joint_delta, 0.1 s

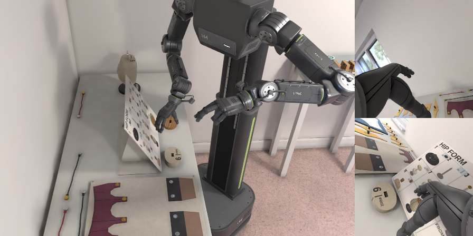R joints -13 31 -51 115 -24 -63 74, 287 -94 126, -1 11 -99, 99 -10 -2, 81, tips 13 -11 103, 18 89 104, 3 90 106, -11 91 102, -23 88 86. L joints -20 66 11 133 39 -28 41, 471 261 463, 50 -35 -79, -81 14 -57, 81, tips 13 10 103, 20 -89 104, 5 -89 105, -8 -33 56, -18 -33 50. Torso joints 922. Base. Camera 1168 784 1124, -58 -54 -60, -70 71 4

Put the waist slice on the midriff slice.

R513379505399414440579500t500500500i500500500m500500500l500501500 L500500500500500501500500t500500500i500500500m500500500r500500499l500500500 B500500500
